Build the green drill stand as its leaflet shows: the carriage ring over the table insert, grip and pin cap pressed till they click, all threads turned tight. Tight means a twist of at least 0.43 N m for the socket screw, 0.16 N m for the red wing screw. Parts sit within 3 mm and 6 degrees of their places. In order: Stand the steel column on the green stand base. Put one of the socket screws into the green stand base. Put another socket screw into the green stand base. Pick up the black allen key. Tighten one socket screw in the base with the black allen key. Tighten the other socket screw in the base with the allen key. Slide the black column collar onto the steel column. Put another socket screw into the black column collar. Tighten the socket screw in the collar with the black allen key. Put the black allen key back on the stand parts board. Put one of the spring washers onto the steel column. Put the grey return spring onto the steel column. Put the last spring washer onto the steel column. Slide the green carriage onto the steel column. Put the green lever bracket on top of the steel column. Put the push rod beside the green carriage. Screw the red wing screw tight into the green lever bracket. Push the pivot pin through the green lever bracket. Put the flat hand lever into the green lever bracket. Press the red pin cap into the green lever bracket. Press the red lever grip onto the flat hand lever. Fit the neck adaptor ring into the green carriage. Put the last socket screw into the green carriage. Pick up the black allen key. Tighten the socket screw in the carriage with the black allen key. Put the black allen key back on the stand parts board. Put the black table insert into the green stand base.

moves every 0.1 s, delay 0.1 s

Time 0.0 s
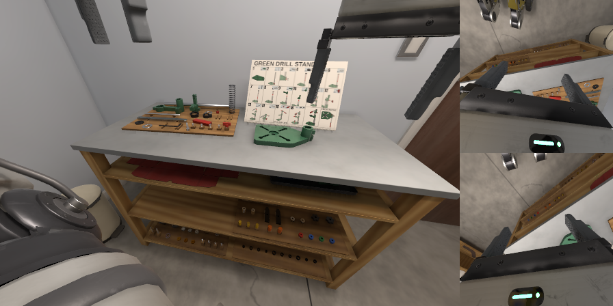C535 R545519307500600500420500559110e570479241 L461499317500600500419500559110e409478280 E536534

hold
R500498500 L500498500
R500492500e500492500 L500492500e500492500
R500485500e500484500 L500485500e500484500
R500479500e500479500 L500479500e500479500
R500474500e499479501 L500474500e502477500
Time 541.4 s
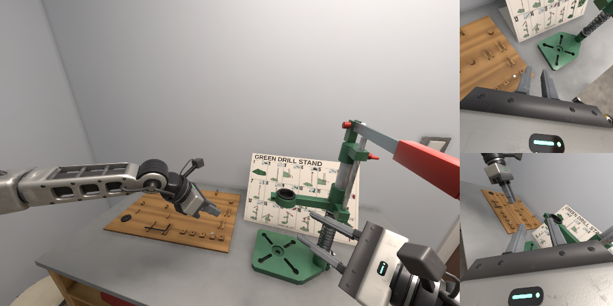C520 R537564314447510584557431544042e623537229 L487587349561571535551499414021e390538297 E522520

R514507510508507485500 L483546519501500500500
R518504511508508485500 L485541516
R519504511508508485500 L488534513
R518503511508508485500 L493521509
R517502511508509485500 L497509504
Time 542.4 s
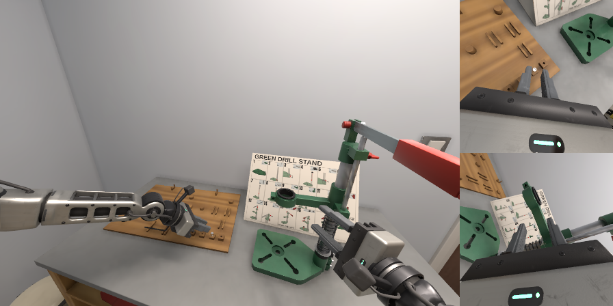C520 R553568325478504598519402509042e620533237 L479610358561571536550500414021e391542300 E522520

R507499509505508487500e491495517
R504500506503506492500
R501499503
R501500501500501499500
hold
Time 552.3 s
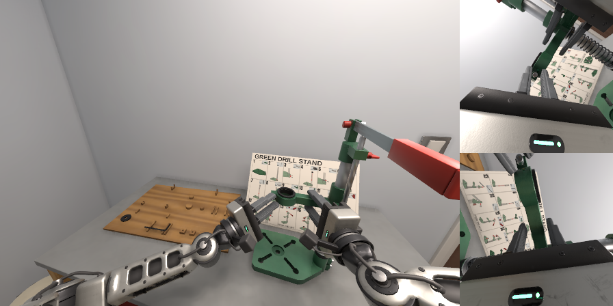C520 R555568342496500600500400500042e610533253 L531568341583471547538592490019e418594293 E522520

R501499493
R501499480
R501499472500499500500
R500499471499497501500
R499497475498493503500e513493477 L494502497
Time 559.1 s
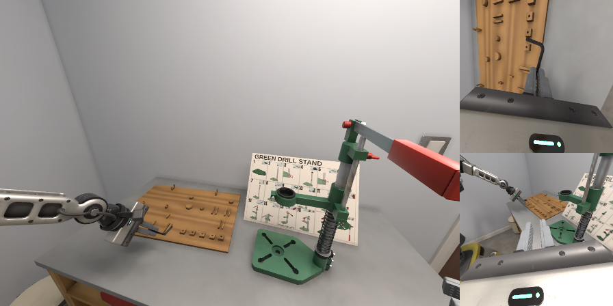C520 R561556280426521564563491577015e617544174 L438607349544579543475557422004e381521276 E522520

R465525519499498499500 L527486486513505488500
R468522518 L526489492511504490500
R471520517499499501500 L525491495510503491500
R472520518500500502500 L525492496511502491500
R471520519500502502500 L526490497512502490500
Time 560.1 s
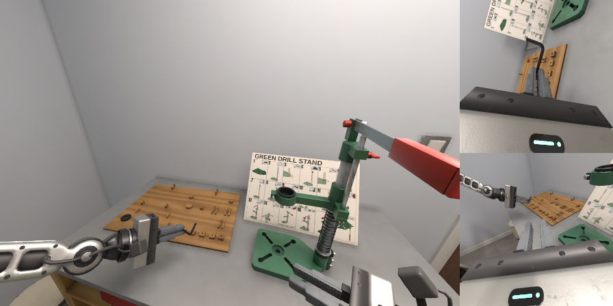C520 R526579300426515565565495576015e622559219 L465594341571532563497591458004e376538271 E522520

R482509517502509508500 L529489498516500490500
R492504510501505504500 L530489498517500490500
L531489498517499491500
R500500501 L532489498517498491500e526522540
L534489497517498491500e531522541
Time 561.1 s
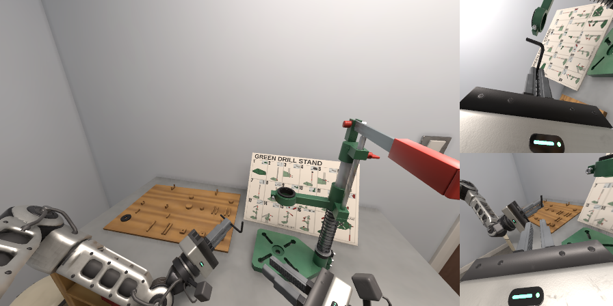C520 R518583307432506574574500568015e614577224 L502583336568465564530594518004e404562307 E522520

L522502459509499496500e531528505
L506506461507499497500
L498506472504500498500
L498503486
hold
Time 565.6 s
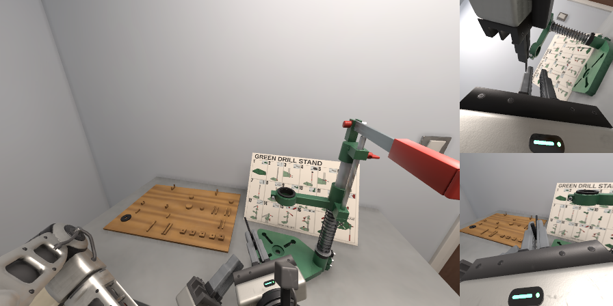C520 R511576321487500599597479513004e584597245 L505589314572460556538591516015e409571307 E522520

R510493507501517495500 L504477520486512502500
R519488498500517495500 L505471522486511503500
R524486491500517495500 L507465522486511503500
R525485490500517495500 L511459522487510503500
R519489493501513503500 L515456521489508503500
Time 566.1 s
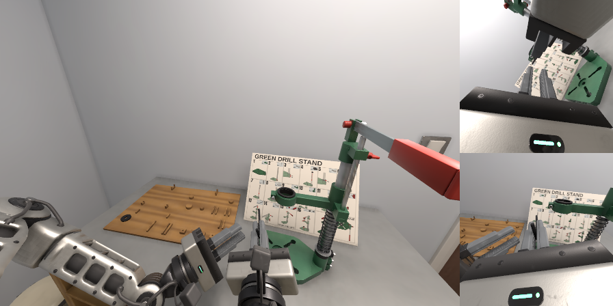C520 R518571322519498598593469482004e572599250 L507575325585478547534593483015e397553304 E522520

R510495498504506515500 L518456519491507502500
R504499501507502524500 L520457518491507502500e504477507
R502500502509500526500 L522457518490507503500e510475509
R500500501507500520500 L518466513492505503500
R500500500503500510500 L509484505496503501500
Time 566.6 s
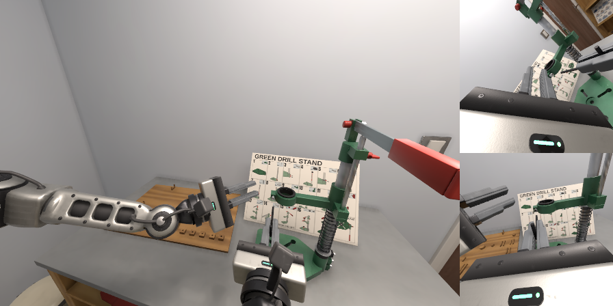C520 R523568321531498595595498469004e567602247 L517552336592490538525589461015e397540305 E522520

hold
hold
hold
R501500504 L510487506494504503524
R502500508 L519475511488508505500
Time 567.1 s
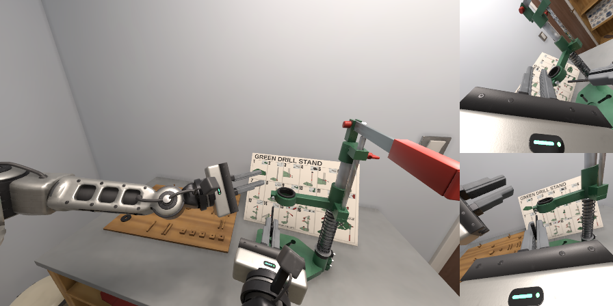C520 R523568321531498595595507469004e566603246 L519548337593492536524587457015e398538306 E522520

R504500509 L522474511485509506500
R503500508 L520483508485509506500
R501499505 L520493504485508507500
L521503502485508508500
L520508501486507509500
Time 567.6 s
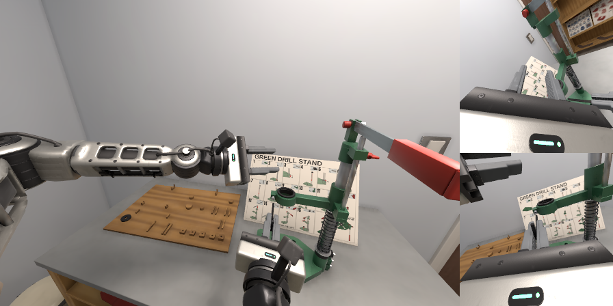C520 R525568325531498595595507469004e567602248 L530538342597511520506575434039e407525312 E522520

R500500501 L518511501486507509500
L517512500486506510500
R500500500 L515514500486505511500
L514514500487504512500
L512514500487503513500
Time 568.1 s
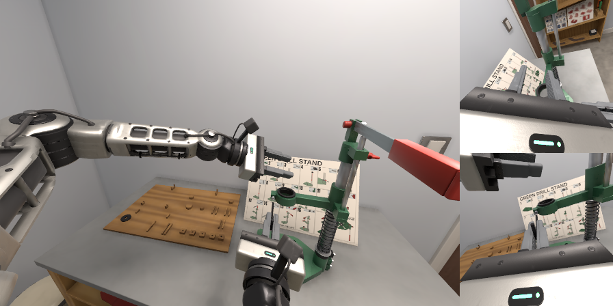C520 R524568325531498595595507469004e567602248 L540545342594534501483551416039e423515317 E522520

L511514500488503514500
L510514500489502514500
L509514500489501514500
L507514500489500515500
L506514500490499516500
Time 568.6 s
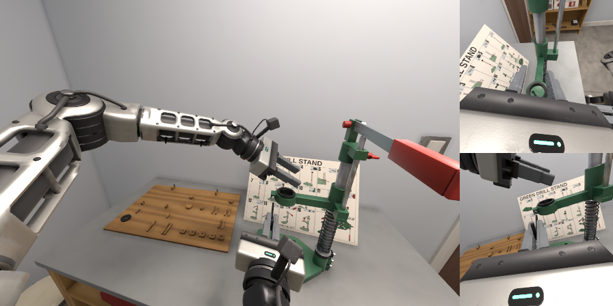C520 R525568325531498595595507469004e567602248 L545552342584553489470528409039e435509318 E522520

L505513500491498516500
L504511499492497515500
L503508499493497513500
L501505500496498509500
L500503500498499504500
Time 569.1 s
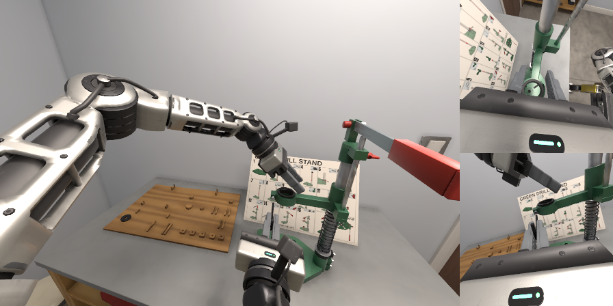C520 R525568325531498595595507469004e567602248 L548558342567572481469503405039e450504317 E522520

L500501500499500501500
hold
hold
hold
hold
L505509498
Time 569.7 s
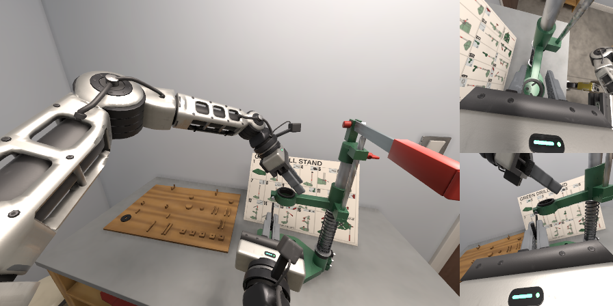C520 R525568325531498595595507469004e567602248 L548559342564574480470500405039e452504316 E522520

L510518497501500500500
L511520497
L508516497
R500500500 L506513497
L505511498
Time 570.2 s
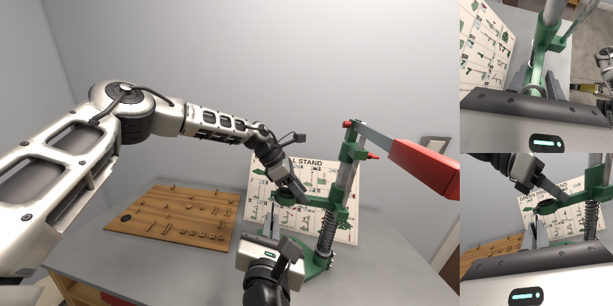C520 R525568325531498595595507469004e567602248 L552567340564574480470501405039e456507318 E522520

L504506499
L501502500
hold
hold
L500500500500500501461
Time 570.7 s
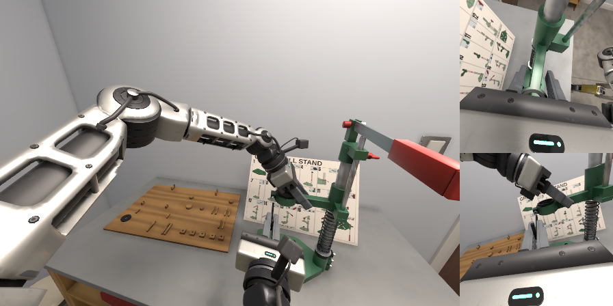C520 R525568325531498595595507469004e567602248 L553569340564574480470501405039e457508318 E522520

hold
L500500500500500500500
hold
hold
hold
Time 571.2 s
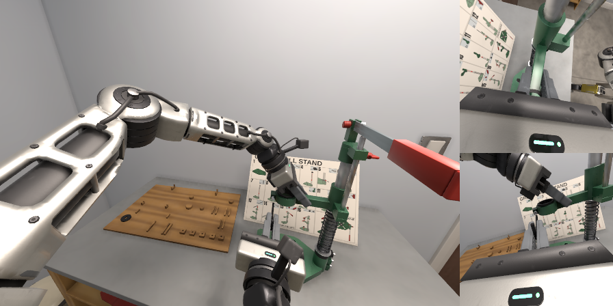C520 R525568325531498595595507469004e567602248 L553569340564575481470501405020e457508318 E522520

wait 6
R501500503501499500500
R501499506
R501499506
hold
hold
hold
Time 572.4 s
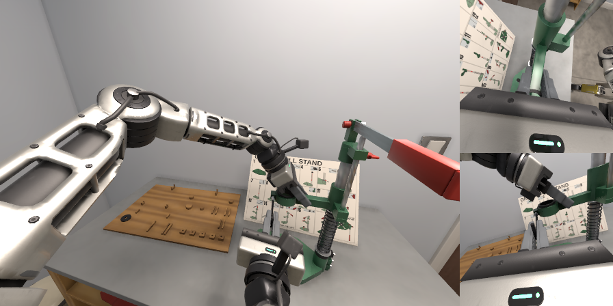C520 R525568327530498595595507470004e568601248 L553569340564575481470501405020e457508318 E522520

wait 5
R501500502
R501499504
R501499506
R501499506500500502500
R501500503503500510500
R501501502505500518500
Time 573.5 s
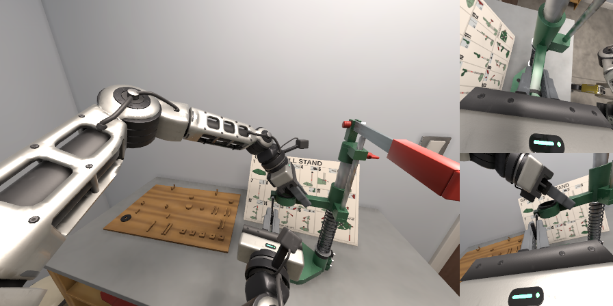C520 R525567329530498595595508470004e567601249 L553569340564575480469501405020e457508318 E522520

R501501501507500524500
R501500501507499524500
R501500500505499516500
hold
hold
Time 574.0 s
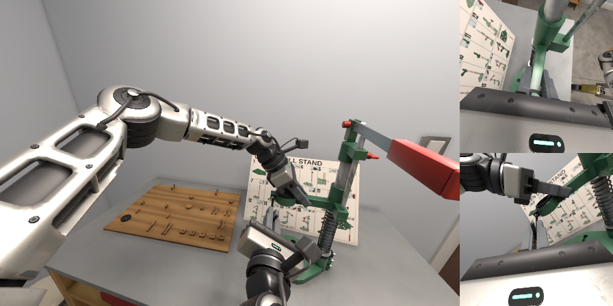C520 R526567329530498595586544474004e564604245 L553569340564575480470501405020e457508318 E522520

R500501500506500520500
R501501500512500540500
R501501500515499548500
R501501500515499548500e482510484
R500502500515499548500
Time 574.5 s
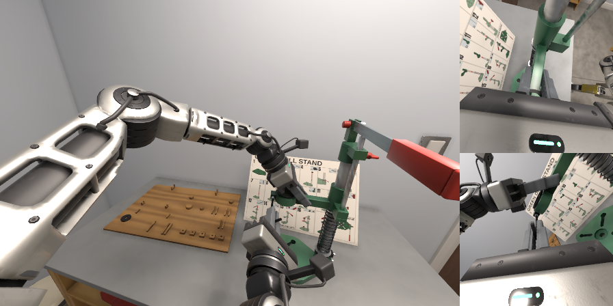C520 R526568329530498595548587487004e556608238 L553569340564575480470501405020e457508318 E522520

R500502500515499549500e482506486
R500502500515499549500e490503492
R500502500514499549500e498500499
R499501500514499548500e501500501
R499501500515499548500e499500500
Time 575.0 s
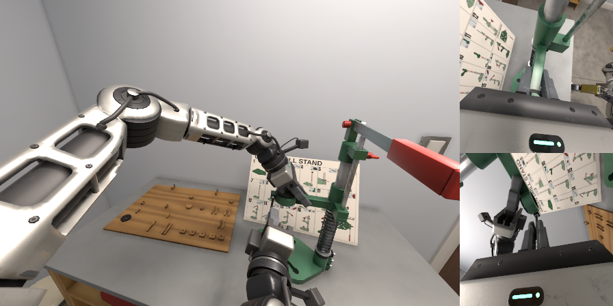C520 R526568329530498595469594512004e552610234 L553569340564575481470501405020e457508318 E522520

R499501501515499549500e499500499
R499501501515499549500e499500500
R499501501515499549500e501500501
R499501500515499549500e502500502
R499501500515499548500e502499502
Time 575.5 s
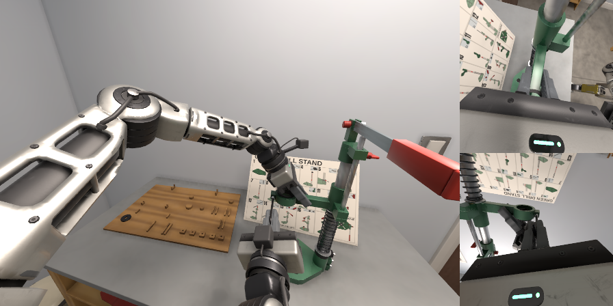C520 R526569330531498595409528530004e551610235 L553569340564575481470501405020e457508318 E522520

R499500501515499548500e499500500
R499500501515499549500e498500500
R499500501515499549500e500500502
R499500500515499549500e501499502
R499499500515499549500e501499502
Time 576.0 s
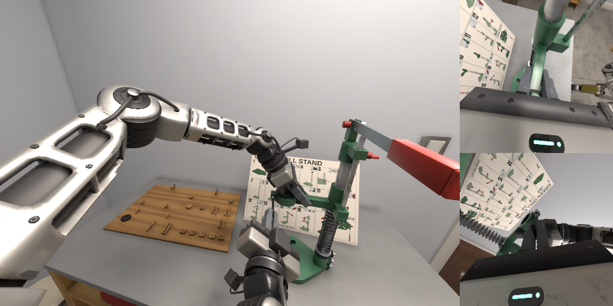C520 R525569330530498595424439523004e551610235 L553569340564574481470501405020e457508318 E522520

R499499500515499549500e501499502
R499499501515499548500e500500501
R500499501515499548500e499500500
R500499500514499546500e501500501
R500500500509499529500
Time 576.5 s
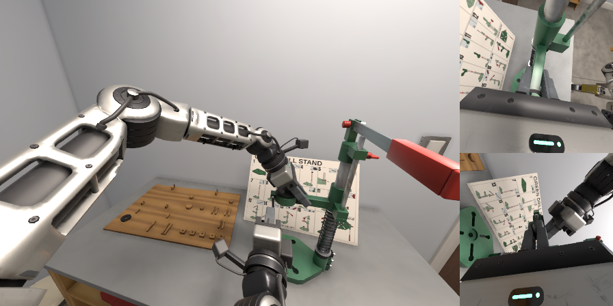C520 R525568330530498595503400497004e551610236 L553569340564575481470501405020e457508318 E522520

Re502500501
R500501500500500502500
hold
R500500500499500500500
R499500497499500497500
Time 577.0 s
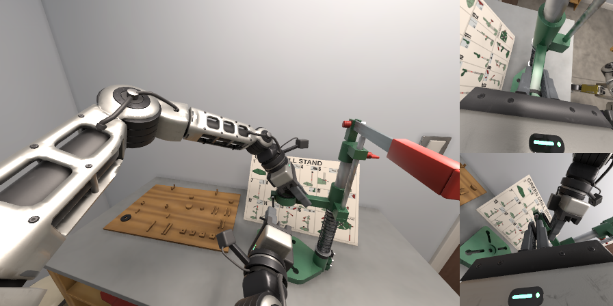C520 R525568330530498595528405489004e552609236 L553569340564574481470501405020e457508318 E522520

R498501495497500491500
R498501496492500475500e511497506
R499500498487501459500e519493514
R500500500485501451500
R501501500484501450500e521489517
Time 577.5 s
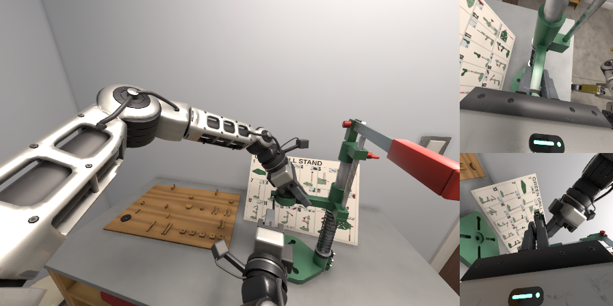C520 R524568328530498595484401503004e558607240 L553569340564575481470501405020e457508318 E522520

R501501500484501450500
R501501500484501450500e520486518
R501501500484501449500
R502500500484501449500e519483519
R501500500483501450500
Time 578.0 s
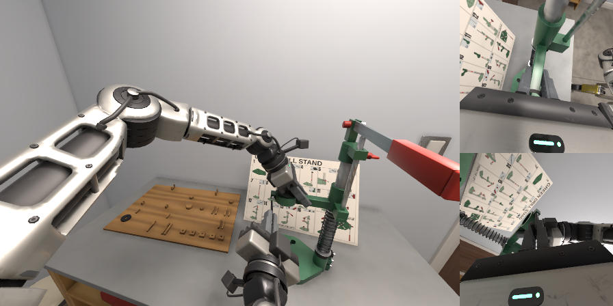C520 R525569328530498595413459527004e569600250 L553569340564575481470501405020e457508318 E522520

R501500500484501450500e516480518
R501499500484501450500
R502499500484501449500e515477519
R501499499484501449500
R501499500484501450500e511474518
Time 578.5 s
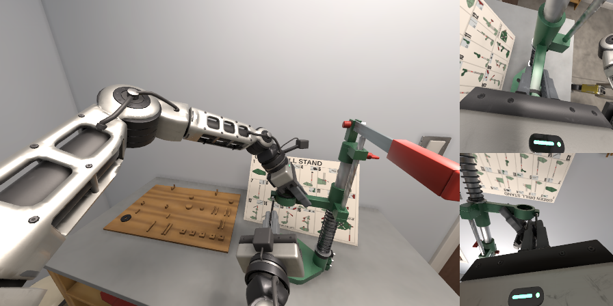C520 R526569328530498595420554527004e577588260 L553569340564575481470501405020e457508318 E522520

R501499500484501450500
R501498500484501450500e508470518
R500498500484501450500
R500498500484501449500
R500499500484501449500e501467516
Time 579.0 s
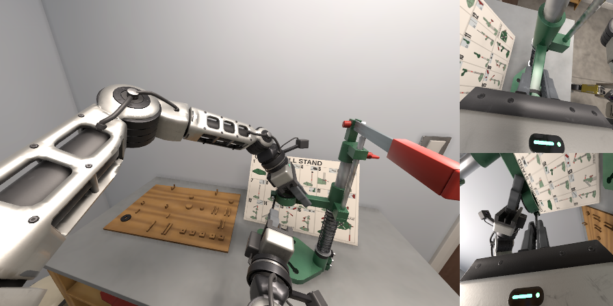C520 R526568328530498595490599505004e581575267 L553569340564575481470501405020e457508318 E522520

R499499500484501450500
R499498501484501450500
R499499501484501450500e493463514
R499499500484502450500
R498499500484501450500
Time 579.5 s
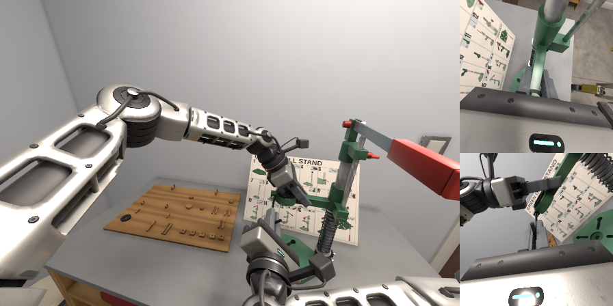C520 R526567328530498595580555476004e579553276 L553569340564575481470501405020e457508318 E522520

R498499501483501450500
R499500501484501450500
R499500500484501450500
R499500501485501453500
R500500503490501470500
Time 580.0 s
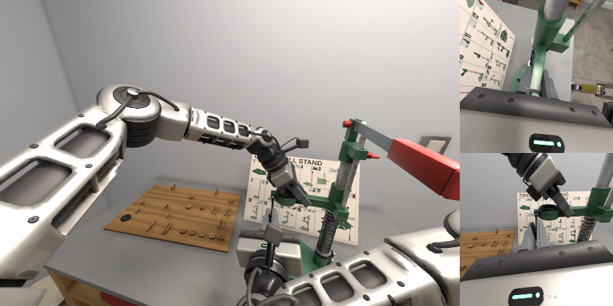C520 R525567328530498595591470471004e574538280 L553569340564575481470501405020e457508318 E522520

R501500505497500491500
R501500504502500508500
R501500502506500519500
R501500501508499525500
R502499501508499525500e510515498
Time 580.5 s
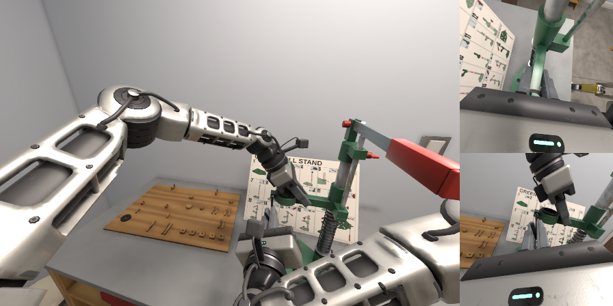C520 R525567330531498595585456472004e573536280 L553569340564575480469501405020e457508318 E522520

R502499501505500517500
hold
hold
R501500502504500512500
R501500501508500523500
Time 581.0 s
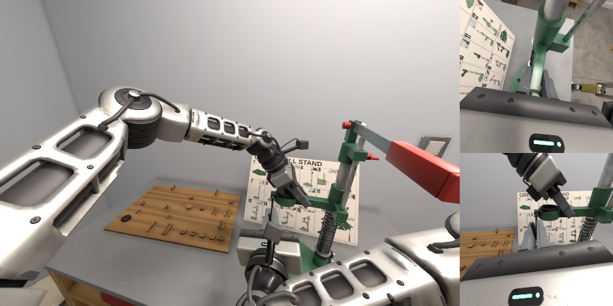C520 R525568329530499595593480470004e575541279 L553570340564575480469501405020e457509319 E522520

R502500501509500527500
R502499501509500528500
R502499501509500528500
R502500501509500528500e504516496
R502500501509500528500
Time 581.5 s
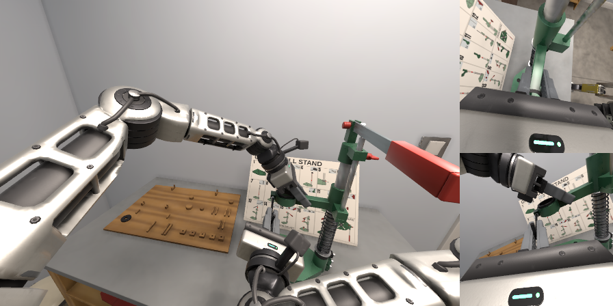C520 R525568329530499595592527472004e579550277 L553569340564575480469501405020e457509319 E522520

R502500501509500528500
R502500501509500528500
R503500501509501526500
R502500501506501517500
hold
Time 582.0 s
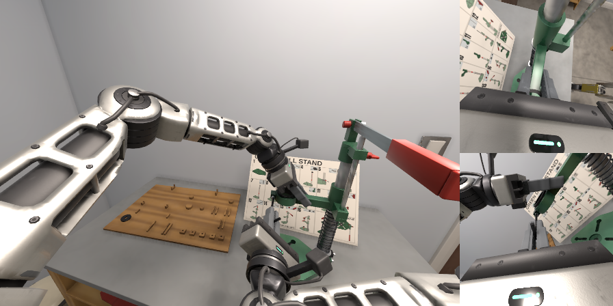C520 R526568329530498595565573481004e581560274 L553569340564575480469501405020e457508318 E522520

hold
R500501499499500498500
R498502497498500493500
R497502497494501479500
R498501498489501465500
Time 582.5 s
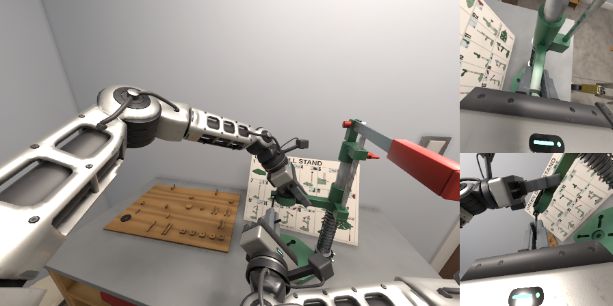C520 R525568329530498595567571480004e581560274 L553569340564575481470501405020e457508318 E522520

R500500499486501458500e493470509
R500500500486501457500
R500500500486501457500
R501500499486501457500
R501499499487500459500
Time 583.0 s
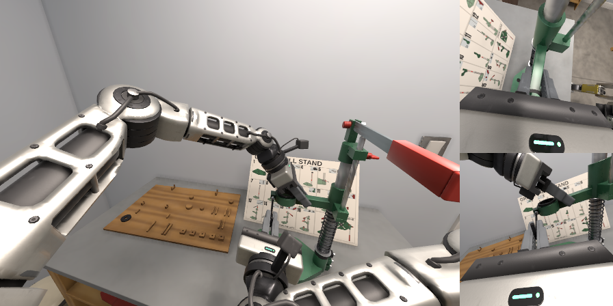C520 R525569328531498595595501469004e576546279 L553569340564575481470501405020e457508318 E522520

R500499500488500463500e486472503
R500500500492501476500
R500500500496501489500
hold
hold
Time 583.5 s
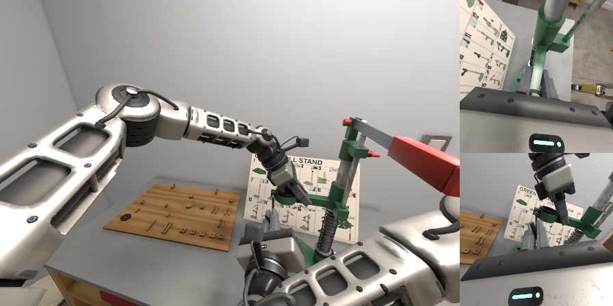C520 R525567328531498595580447473004e571533280 L553568340564575481470501405020e457508318 E522520

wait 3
R500501501
R500501502
R501500504500499499500
R501500505500499500500
R501500504503500509500
